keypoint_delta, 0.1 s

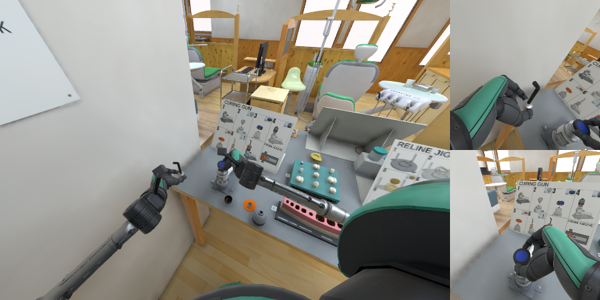R -5 454 439, -56 76 34, 37 -13 92, 23, tips 16 19 124, 15 70 126, 6 44 66, -10 41 59, -22 40 53. L -163 432 359, 50 57 65, 79 1 -62, 9, tips 15 -31 124, 15 -65 125, 7 -45 65, -10 -42 58, -22 -41 53. Base. Head -20 40. Camera 611, 0 65 76, 100 0 0

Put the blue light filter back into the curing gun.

R500502499506497516494500489t500506499i500494499m500500500r500500500l500500500 L500500500493500506507500495t500494499i501506499m500500500r500500500l500500500 B500500500
